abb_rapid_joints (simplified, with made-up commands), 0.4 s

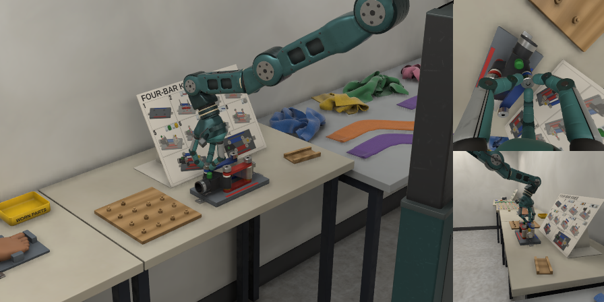R joints -5 50 26 6 -107 12, 576 54 99, 16 -2 -99, 98 -11 16, 21, tips 0 -19 152, 15 9 152, -17 10 152. Torso joints 832. Base. Camera -677 1552 1052, 56 -71 -42, -79 -62 -1
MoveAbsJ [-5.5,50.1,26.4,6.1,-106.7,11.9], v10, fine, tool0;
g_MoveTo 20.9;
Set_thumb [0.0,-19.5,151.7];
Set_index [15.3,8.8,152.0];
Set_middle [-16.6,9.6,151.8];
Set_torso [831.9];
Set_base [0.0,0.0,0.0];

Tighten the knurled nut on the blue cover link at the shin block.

MoveAbsJ [-3.4,45.0,37.1,22.6,-103.3,48.4], v200, fine, tool0;
g_MoveTo 5.4;
Set_thumb [0.0,-10.5,147.7];
Set_index [5.3,1.9,146.0];
Set_middle [-6.5,1.5,145.5];
Set_base [0.1,0.0,0.0];
